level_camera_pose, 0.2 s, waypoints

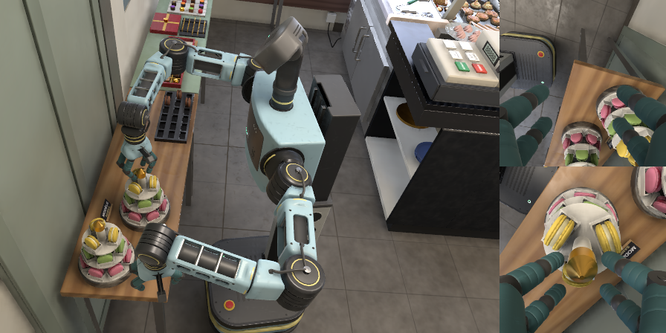R -235 998 887, -1 100 0, -76 -1 -65, 35, tips 18 -25 132, 19 26 131, -19 25 131, -19 -26 131. L -119 962 509, -6 98 20, -96 0 -28, 63, tips 19 40 131, 19 -40 131, -19 -40 131, -19 40 131. Base. Camera 1203, 8 73 68, 99 -11 0
R441750472499600500424499435035t500500500i500500500m500500500r500500500 L470740377494598520404500472063t500500500i500500500m500500500r500500500 B500500500

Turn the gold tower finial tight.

R440749472499600500440499420034m500501500
